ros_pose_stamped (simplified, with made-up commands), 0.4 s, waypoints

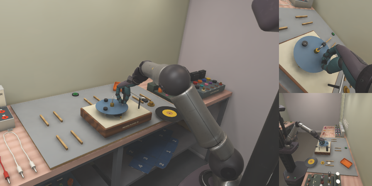R 644 9 135, 0 0 -100, 96 28 0, 13, tips 14 32 124, 24 58 124, 6 62 126, -10 42 56, -22 41 51. Base. Camera -126 645 637, 65 -64 -41, -66 -74 11
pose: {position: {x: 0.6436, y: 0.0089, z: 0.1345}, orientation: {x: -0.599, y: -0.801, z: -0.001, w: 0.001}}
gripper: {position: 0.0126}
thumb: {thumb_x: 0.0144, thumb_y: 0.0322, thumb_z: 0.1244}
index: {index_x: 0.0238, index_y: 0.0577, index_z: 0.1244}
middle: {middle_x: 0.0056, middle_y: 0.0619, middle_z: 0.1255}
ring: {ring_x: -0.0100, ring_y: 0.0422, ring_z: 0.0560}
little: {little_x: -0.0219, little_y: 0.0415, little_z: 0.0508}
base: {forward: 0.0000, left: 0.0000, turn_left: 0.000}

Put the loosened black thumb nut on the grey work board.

pose: {position: {x: 0.6498, y: 0.0279, z: 0.1861}, orientation: {x: -0.594, y: -0.804, z: 0.000, w: 0.001}}
gripper: {position: 0.0000}
thumb: {thumb_x: 0.0136, thumb_y: 0.0445, thumb_z: 0.1213}
index: {index_x: 0.0228, index_y: 0.0553, index_z: 0.1244}
middle: {middle_x: 0.0055, middle_y: 0.0515, middle_z: 0.1207}
ring: {ring_x: -0.0102, ring_y: 0.0423, ring_z: 0.0559}
little: {little_x: -0.0214, little_y: 0.0412, little_z: 0.0509}
base: {forward: 0.0001, left: -0.0001, turn_left: 0.000}
